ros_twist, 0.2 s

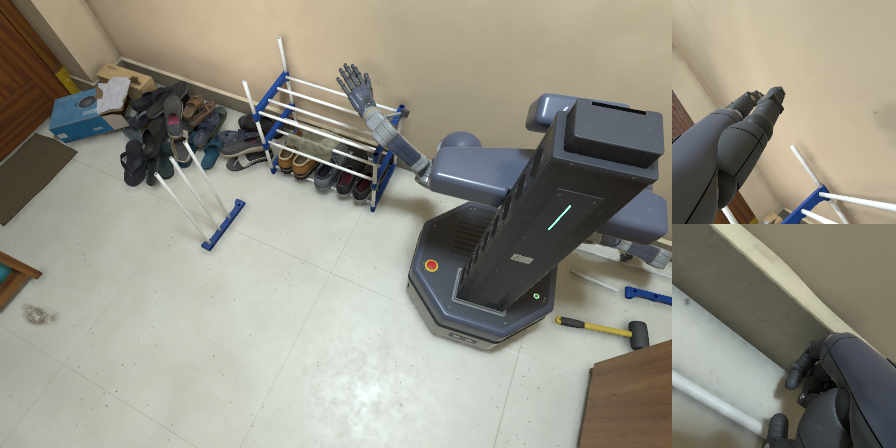R 312 -554 53, 0 0 -100, 100 -6 1, 14, tips 18 27 106, 17 67 108, 6 43 74, -10 40 66, -22 39 60. L 330 599 580, 54 56 -62, -44 -44 -78, 29, tips 55 -104 74, 27 -143 97, 4 -153 102, -18 -145 97, -40 -123 85. Base. Camera -679 264 1586, 44 20 -88, 33 -94 -5

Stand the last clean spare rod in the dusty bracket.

right_twist: {linear: {x: -0.038, y: -0.043, z: -0.095}, angular: {x: 0.05, y: -0.01, z: 0.00}}
right_gripper: {position: 0.014}
right_thumb: {thumb_x: 0.000, thumb_y: 0.000, thumb_z: 0.000}
right_index: {index_x: 0.000, index_y: 0.000, index_z: 0.000}
right_middle: {middle_x: 0.000, middle_y: 0.000, middle_z: 0.000}
right_ring: {ring_x: 0.000, ring_y: 0.000, ring_z: 0.000}
right_little: {little_x: 0.000, little_y: 0.000, little_z: 0.000}
left_twist: {linear: {x: 0.000, y: 0.000, z: 0.000}, angular: {x: 0.00, y: 0.00, z: 0.00}}
left_gripper: {position: 0.029}
left_thumb: {thumb_x: 0.000, thumb_y: 0.000, thumb_z: 0.000}
left_index: {index_x: 0.000, index_y: 0.000, index_z: 0.000}
left_middle: {middle_x: 0.000, middle_y: 0.000, middle_z: 0.000}
left_ring: {ring_x: 0.000, ring_y: 0.000, ring_z: 0.000}
left_little: {little_x: 0.000, little_y: 0.000, little_z: 0.000}
cmd_vel: {linear: {x: 0.000, y: 0.000}, angular: {z: 0.00}}
